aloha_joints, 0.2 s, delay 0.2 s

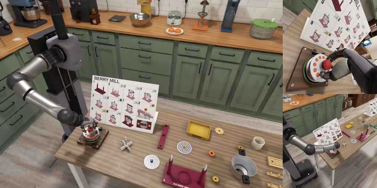R joints 124 74 32 88 140 53 99, 453 -332 94, -1 -1 -100, 40 92 -1, 40, tips 13 13 104, 20 66 105, 5 65 105, -8 34 55. Torso joints 807. Base. Camera 1037 -806 921, -36 68 -64, 89 46 -1
[2.162, 1.299, 0.554, 1.531, 2.452, 0.922, 1.720, 0.49, 0.013, 0.013, 0.104, 0.020, 0.066, 0.105, 0.005, 0.065, 0.105, -0.008, 0.034, 0.055, 0.807, 0.000, 0.000, 0.000]

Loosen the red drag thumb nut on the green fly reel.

[2.453, 1.485, 0.360, 1.774, 1.973, 0.677, 2.475, 0.49, 0.012, 0.013, 0.104, 0.020, 0.065, 0.105, 0.005, 0.065, 0.105, -0.008, 0.034, 0.055, 0.807, 0.000, 0.000, 0.000]
